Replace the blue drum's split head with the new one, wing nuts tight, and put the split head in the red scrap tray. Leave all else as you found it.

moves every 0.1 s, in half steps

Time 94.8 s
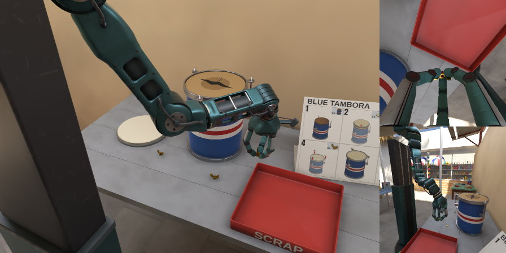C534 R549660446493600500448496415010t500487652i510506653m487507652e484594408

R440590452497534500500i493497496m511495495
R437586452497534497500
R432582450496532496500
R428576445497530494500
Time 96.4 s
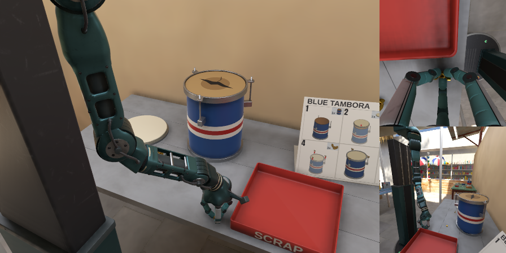C534 R514703421500600500414500449009t500487652i510506652m487507652e452602395

R500500500500500500500t500507496i490496495m514494492
Ri491496495m514493492
Ri491496495m514494492
Ri491496496m514494493
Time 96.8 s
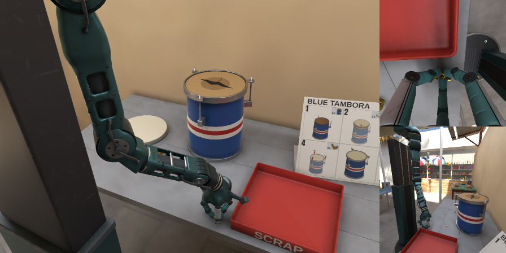C534 R514703421500600500414500449009t500487651i510506652m488507652e452603395

Rt500506497i492496496m512495494
Rt500503499i497499499m505498498
Rt500499500i501500500m499500500
hold
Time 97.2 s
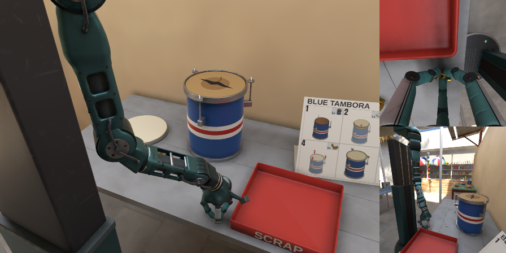C534 R514703421500600500414500449011t500486652i510506653m486508653e452603395

Rt500498500i502501500m499501500
Rt500498500
hold
hold
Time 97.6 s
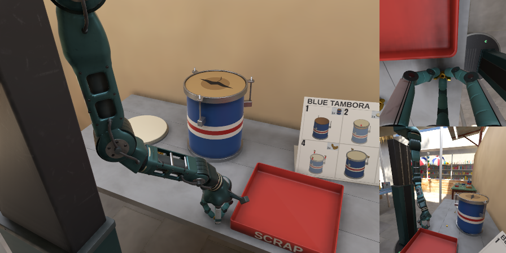C534 R514703421500600500414500449014t500484652i512507652m486508652e452603395

Ri502501500m499501500
R500502500t500495500i508505500m495503500
Ri509505500m494504500
R500502500i509505500m493504500
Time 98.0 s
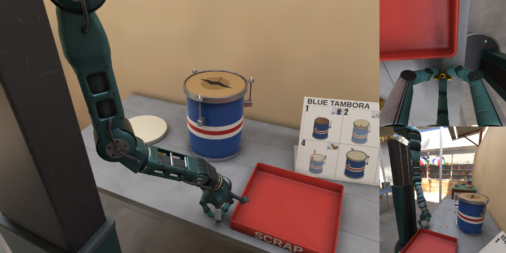C534 R514703421500600500414500449024t500480652i518510652m482510652e452603395

Rt500497501i507504500m494504500
Rt500494501i508505500m492505500
R500500500t500493501i507504500
Rt500489501i506504500m492505500
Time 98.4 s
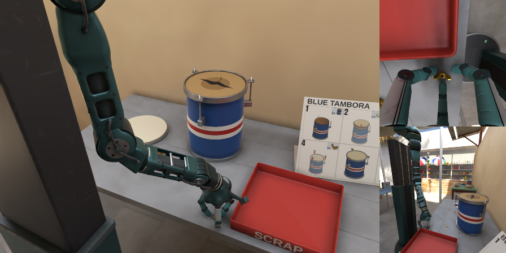C534 R514703421500600500414500449039t500476652i526515652m474515652e452603395

R501498501t500489501i501501501m497501501
R501496501t500490501m501500501
R500492500t500498501i498499501
R500484500t500503500
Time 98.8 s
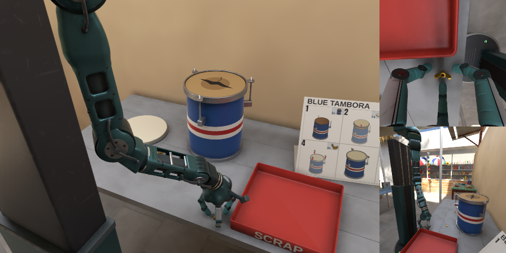C534 R514702421500600500414500449046t500467653i526515653m474515653e451603395

R500478500
R499474499t500503499
R499472499
R500480500
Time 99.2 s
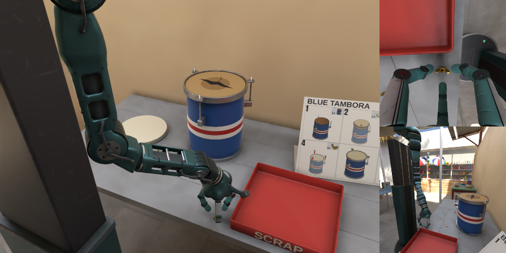C534 R514696421500600500414500449043t500470652i526515653m474515653e447602394

hold
hold
hold
hold
R501482501
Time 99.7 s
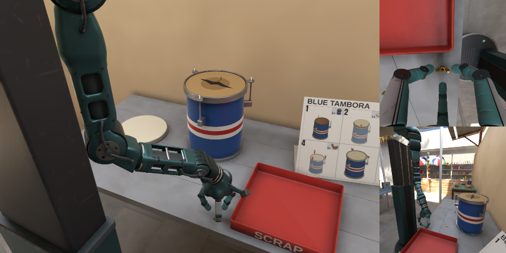C534 R514696421500600500414500449043t500470652i526515653m474515653e447602393

R506464511501496499500t500502500i498499500m502499500
R516456547503486494500t500504499i494496498m506497498
R526458582504476490500t500501500i498499500m502499500
R529460604506470489500t500503499i495497498m505497498
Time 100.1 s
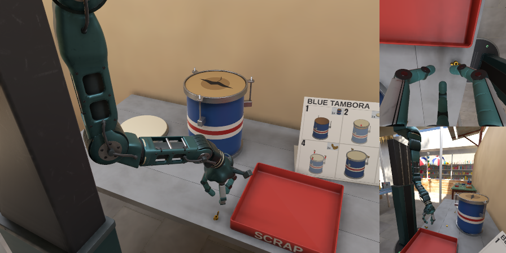C534 R519687433505600502421506439036t500473652i522513652m477513652e447602393

R522462609507470490500t500510497i487493495m513493495
R512466599507474493500t500503501i499500501m501499501
R505470586507478493500t500505499i493496498m506496498
R499476566506482494500t500497502i506503503m495503503
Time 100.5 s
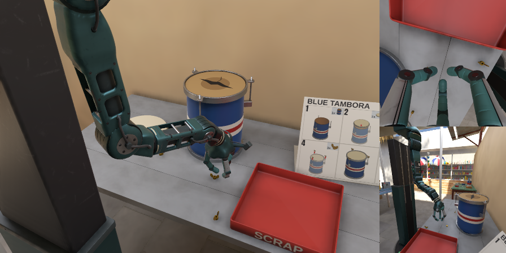C534 R521680454511599508434513426022t500479651i515509651m484509650e454602397

R496484544504488496500
R497492523
hold
hold
hold
